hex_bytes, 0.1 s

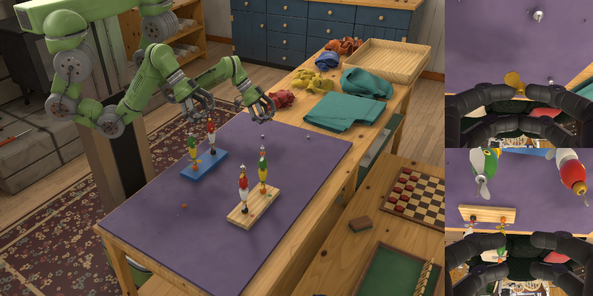R -97 634 1113, 55 78 -29, 46 0 89, 23, tips 18 -19 130, 18 19 131, -18 19 130, -18 -19 130. L 132 753 1276, 56 78 -29, 47 -1 88, 8, tips 18 13 131, 18 -11 131, -18 -7 130, -18 7 130. Base. Camera 1679, -4 57 82, 100 7 0

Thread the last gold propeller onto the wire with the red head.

7EF7028B775C80173BD138008008008008008008008008008008008008086EF7308297FC840FFF800800800800800800800800800800800800800800800
